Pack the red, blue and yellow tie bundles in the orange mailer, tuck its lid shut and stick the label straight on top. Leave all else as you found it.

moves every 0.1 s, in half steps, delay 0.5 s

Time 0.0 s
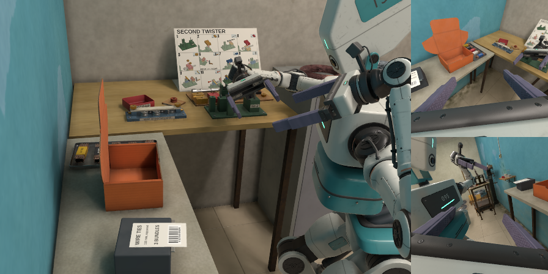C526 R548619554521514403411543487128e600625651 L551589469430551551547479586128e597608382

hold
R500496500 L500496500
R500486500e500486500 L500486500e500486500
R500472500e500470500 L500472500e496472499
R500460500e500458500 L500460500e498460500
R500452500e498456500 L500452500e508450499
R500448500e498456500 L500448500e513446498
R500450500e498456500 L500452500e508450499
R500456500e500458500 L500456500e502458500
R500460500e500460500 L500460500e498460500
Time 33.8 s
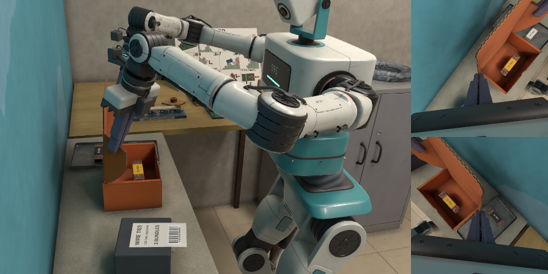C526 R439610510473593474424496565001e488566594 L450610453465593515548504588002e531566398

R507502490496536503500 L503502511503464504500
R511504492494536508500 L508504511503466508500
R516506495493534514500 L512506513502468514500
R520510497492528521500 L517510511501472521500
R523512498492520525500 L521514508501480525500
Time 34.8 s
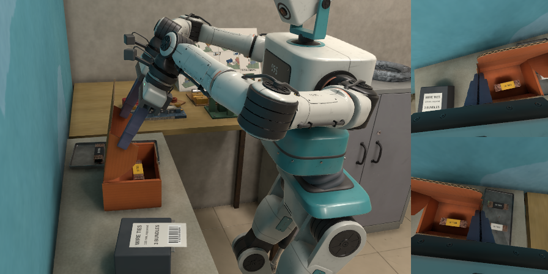C526 R445612506451586490480500598001e487563587 L454612459450586491484501599002e528563402

hold
hold
L513480502
L525460504504500497500
L525466495521496490500
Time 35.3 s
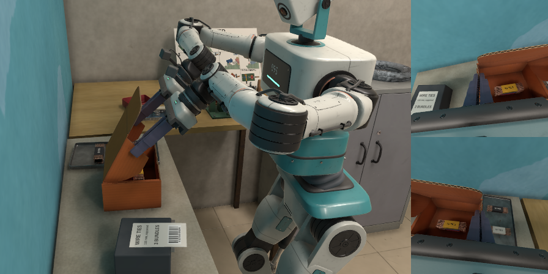C526 R452617507427566485480500598001e487567591 L461617460426566487483500598014e532567397

L521486486540490480500
L519498476561486468500
L517502475575484462500
L516496477584482460500e584526453
L514486485584480458500
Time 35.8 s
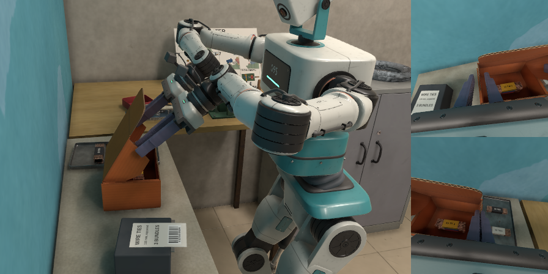C526 R452618508425565485480499598001e487568591 L464613460425565488483499599028e534566396

L510472494584480458500
L506464501585482460500
L501454507585482460500
L499446511584482458500
L496442512581484460500
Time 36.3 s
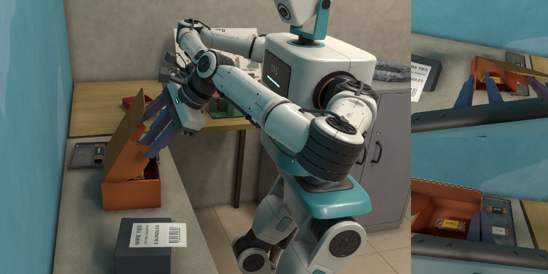C526 R452618508425565485480499598001e487568591 L469611455446581523463453581028e553571383

L494444508575484464500
L495456506557488471500
L495470504539492482500
L498484504521496490500
hold
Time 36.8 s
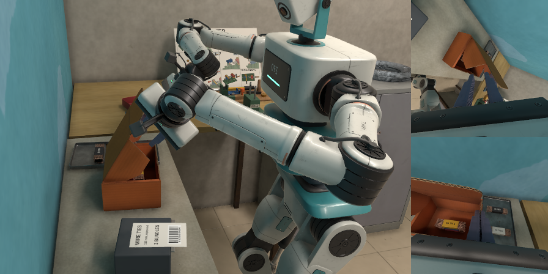C526 R452618508425565485480499598001e487568591 L470600455466558574429433521028e561579380

L502500501
hold
hold
hold
L501500503
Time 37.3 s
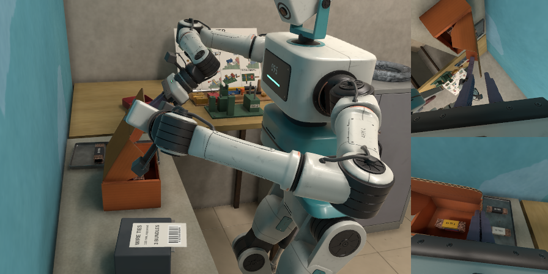C526 R452618508425565485480499598001e487568591 L468590456467527591415450484028e563584379

L503500504
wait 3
L493502519499500502500
L485504542
L483502563
L485500573502500501500
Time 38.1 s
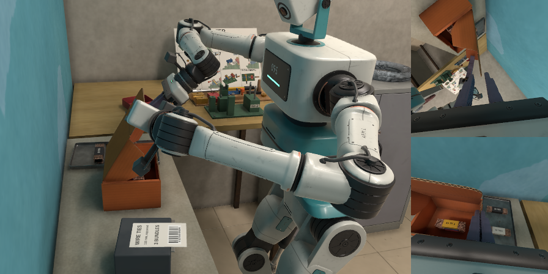C526 R452618508425565485480499598001e487568591 L469590456468527591415450484028e563584379

L485500578
L486500576
L491498558
L494498538499500502472e480490508
L496500521
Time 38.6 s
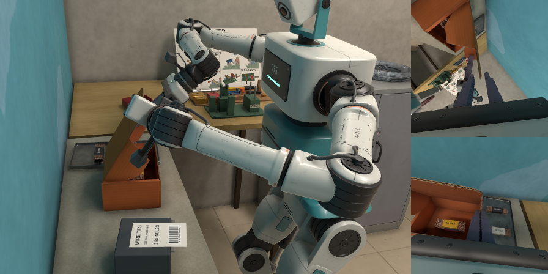C526 R452618508426565485480499598001e487568591 L466591467468527591415449485028e559584381

R500500500499500502526 L497500510500500500500
hold
hold
hold
hold
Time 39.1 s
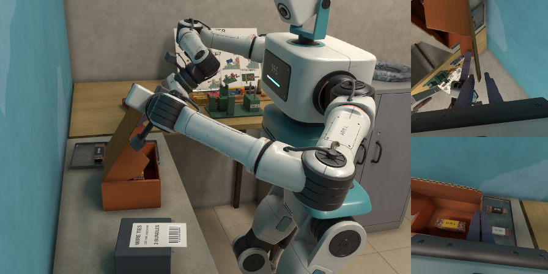C526 R452618508425565485480499598001e487568591 L463591482468526591416448485028e550584384

hold
hold
hold
hold
hold
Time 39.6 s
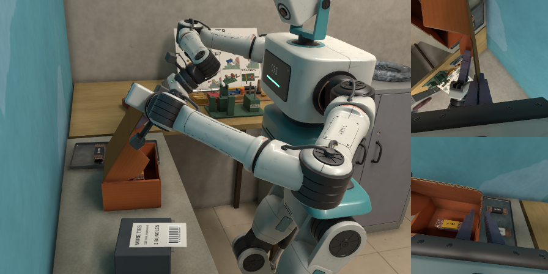C526 R452618508425565485480499598027e487568591 L463591483468526591416448485002e550584385

L501500498
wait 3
R513478502e503480499 L506506501497500514500
R523458507500498500500 L513510502494500529500
R519462521500484500500 L517514502493500535500
R506480537500472500500 L514514503493500535500
R494490542497466501500 L512514504493500535500
R488494537497464501472 L513516502493500535500
R480496526500462500500 L511516501493500535500
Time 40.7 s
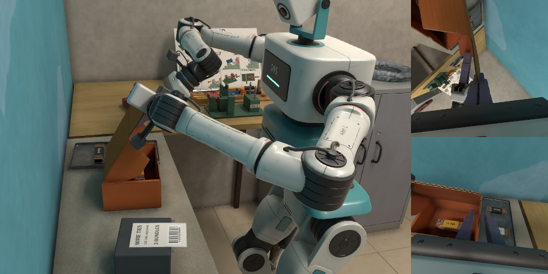C526 R454614508425564485480499598027e487566591 L464591483466525591420442485002e551584384

R472494515500462500500 L511516501493500537500
R462494503499464502500 L508518502493500537500
R457492496499464502500 L506518501493500535500
R454492494499464502500e516496517 L506518501493500535500
R452492493497462501500 L506520501494500538500
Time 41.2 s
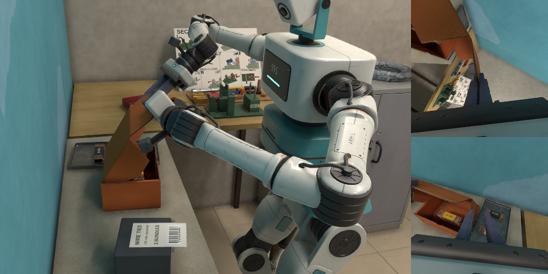C526 R454610517432564464453500589027e497567614 L468595483459518589442419489002e558590382

R455492491499462502500 L504520502494500538500
R461494484499464502500 L502520501495500536500
R473496473499464502500 L502520501495500536500
R486498461499462502500 L500520500495500536500
R502504447499462502500 L497518501495500536500
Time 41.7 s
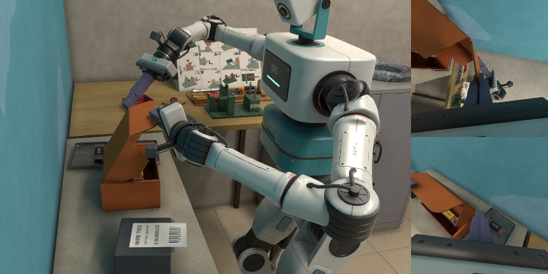C526 R443608517448563443426500568000e506569626 L470600484454509588471404495002e563598382

R514506438499464502500 L497518501495500536500
R519508431500464500500 L497518501495500536500
R520508430500462500500 L496520500495500536500
R520508430499462502500 L493520501495500536500
R521508432499464502500 L493518501496500534500
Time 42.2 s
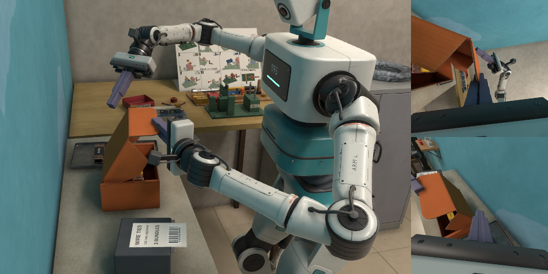C526 R435607510470562427408501538000e501572620 L471606484453499588504400501002e567610386

R524510440500470500500 L496510500498500521500
R523510451500474500500 L500502500500498509500
R524510463500478500500 L500498500
R522510471502482501500 L500498500502500501520
R514506482
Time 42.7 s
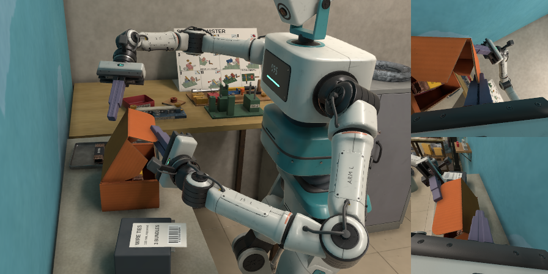C526 R440609491497561421400500504000e491577604 L469611484455489589536407506002e568623393

R508502493500496500500
hold
R503502499
hold
hold
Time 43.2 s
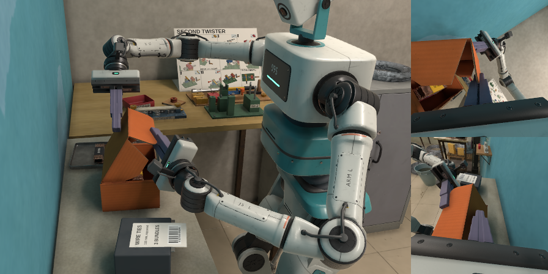C526 R446611480514562423402500482000e486580588 L469612483455487588541409507015e569627396

R502502496 L496514498497500485500
R501502494 L493526496493498470500
R503502495500498500500 L494530495491498464500
R501502498 L494528495491496464500
R504504500 L494524495493496465500
R506504501 L497522496494496463500
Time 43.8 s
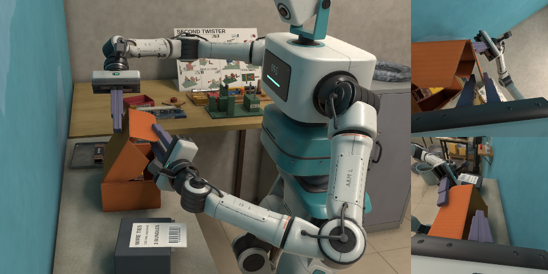C526 R446611480514562423402500482000e486580588 L469613484455489589538408508022e569625395

R510508503 L499522497497494462500
R513508502 L501522498500492464500
R514510503 L499522497502490465500
R514512503e502498510 L496520498502488465500
R514514503 L497518496503490463500
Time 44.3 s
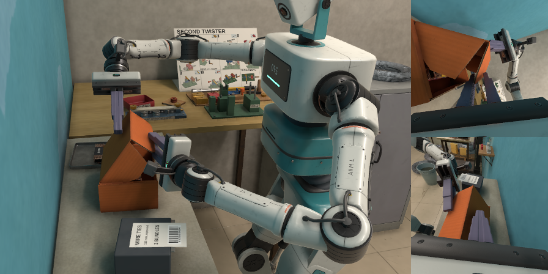C526 R447612479515562423402500481000e486580588 L468619483453510587506401514022e565612387

R516514504 L499514497503490463500
R516516504 L501514498503488463500
R516516504 L503510499505488464500
R514516503 L504510500507490465500
R513516502 L505510503504490466500
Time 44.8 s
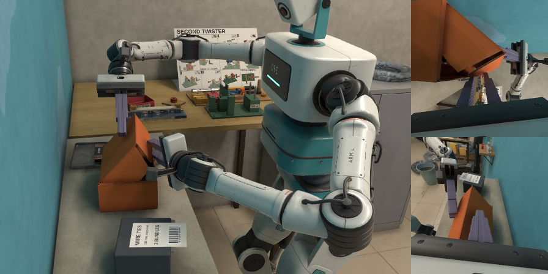C526 R449614480514561422402499481000e486581590 L469624483451522585476404511023e564604384

R513518502 L505510503504490466500
R514520503 L507508504504492466500
R516528504 L511510505502490465500
R518532505 L514508507500490469500
R514526503 L509502505500494482500
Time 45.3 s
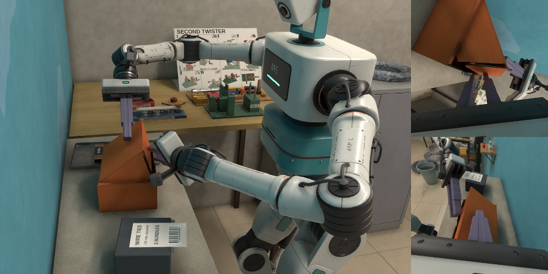C526 R453617480514561422402499481000e487582593 L470627483454534582445417504022e561595382

R508516502
hold
hold
R503522499501502498500 L519484489
R502534496501504498500 L540474474501500503526
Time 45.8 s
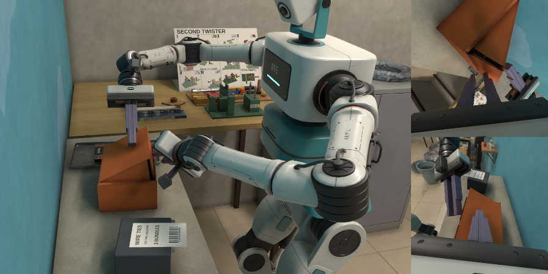C526 R456622481514561422402499481000e488585595 L474630484459547579422437497021e557587382

R503534499502504501500 L551478445501502507500
R508532502 L547486421503504513500
R513532502 L545490408503504515500
R514528503 L542492405503506515500
R508522502 L538494403503506515500
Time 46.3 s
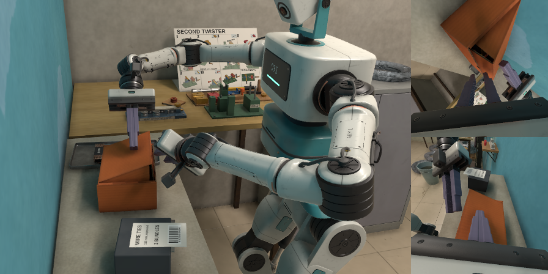C526 R456625481514561422402500482000e488586596 L476628482459547578422438496022e559586381

R501514503 L537492402505506516500
R497490510 L538492403505504516500
R493470523 L538492403503504517500
R474456538 L537496402503506517500
R458460552 L534502403503506515500e523494503
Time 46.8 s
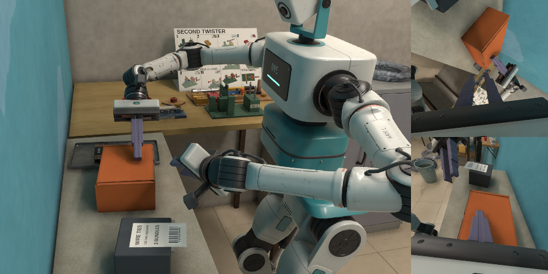C526 R459633481513562422401500483000e489589597 L489625459456540580429429497037e584583376

R443470559e503484513 L522522408503504515500
R440480557 L511540416503504515500
R450488546 L503546437503504513500
R466492532 L499538459501504507500
R483494516 L498522481500502504500
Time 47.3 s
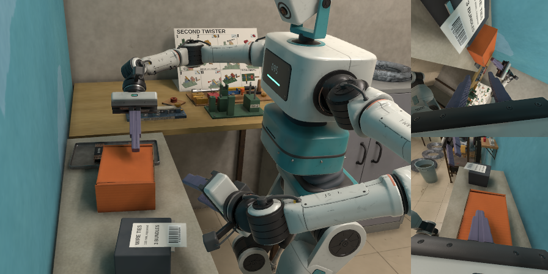C526 R454626489513562422401500484000e490587601 L500623429454529584442419496048e601575378

L498508495
hold
hold
R500502500
hold
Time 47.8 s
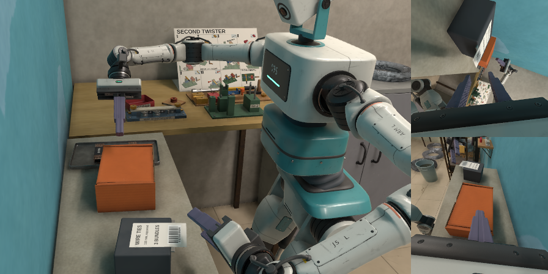C526 R442623500513562422401500483000e490585601 L501632414453523586451413496048e595580377

hold
R500502500
L498500499
hold
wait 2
L480502499
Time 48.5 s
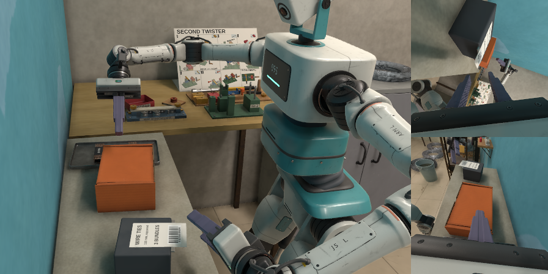C526 R442623500513562422401500483000e490585601 L501632414453523585451413496048e595580377

L462504496
L460504495
L468502497500500500460
L480502499500500500460
L489502499500500500460
L496500500500500500468
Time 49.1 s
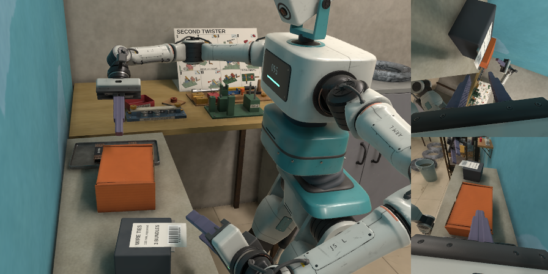C526 R443623500513562422401500483000e490585601 L499633414453523585451413496048e593581377

hold
hold
L500500500
hold
hold
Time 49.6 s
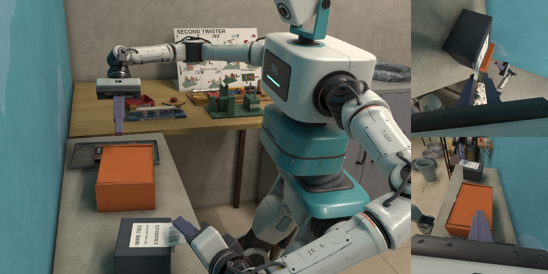C526 R442623500513562422401500483000e490585601 L492633413454523586451413496011e587584377

hold
hold
L494478499
L489454499
L487440498500498500500
L490434502
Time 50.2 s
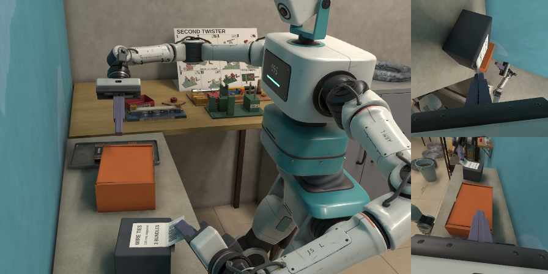C526 R443623500513562422401500483000e490585601 L492633413454523586451413496000e587584377

L491420509500498500500
L490416524
L476440555500498500500
L463472582500496500500
L454492594
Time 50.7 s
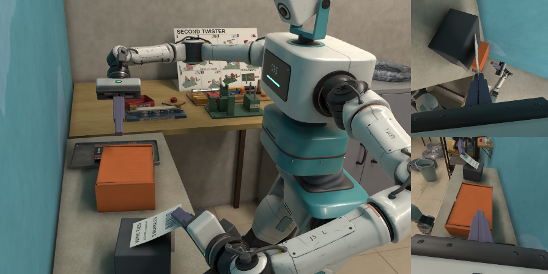C526 R442623500513562422401500483000e490585601 L490622413453523585450413496000e589582376

L454498595502496501500
L454502598e459510497
L454502598
L455502596500496500500
L455504596
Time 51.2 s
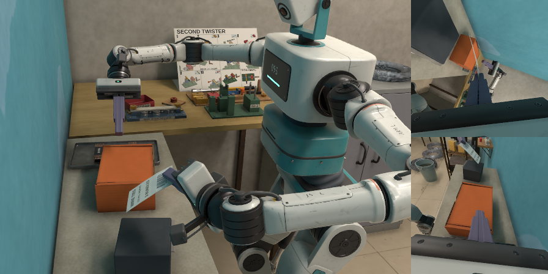C526 R442623500513562422401500483000e490585601 L483609427451524584450414495000e591580376

L455504596500496500500
L455504596
L455504596499496502500
L455502592
L465502572
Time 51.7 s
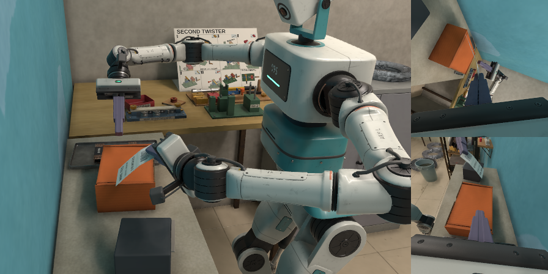C526 R442623500513562422401500483000e490585601 L471609453449523583450414493000e579583377

L476502551
L487502525500498500500
hold
hold
hold
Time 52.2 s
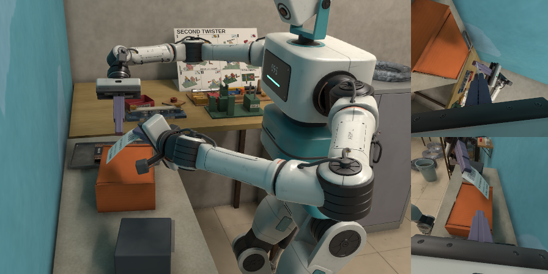C526 R442623500513562422401500483000e490585601 L459609479448523582451413493000e558586381

L500500500
L499512502
L498530504
R500504491 L498542504
R500508473 L502544505
R500514451500502500500 L509540505
